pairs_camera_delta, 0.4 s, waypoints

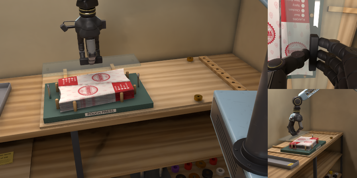R -172 -125 1132, -2 83 56, -25 -55 80, 12, tips 0 -17 174, 30 19 177, 0 19 178, -30 19 177. Camera 582, -1 -87 -49

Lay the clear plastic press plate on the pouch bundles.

position x=+18 y=+36 z=-66 rotation rx=-0.4 ry=+0.1 rz=-0.3 grip=-12 thumb thumb_x=+0 thumb_y=+17 thumb_z=-8 index index_x=+0 index_y=-10 index_z=-4 middle middle_x=+0 middle_y=-10 middle_z=-4 ring ring_x=+0 ring_y=-10 ring_z=-3
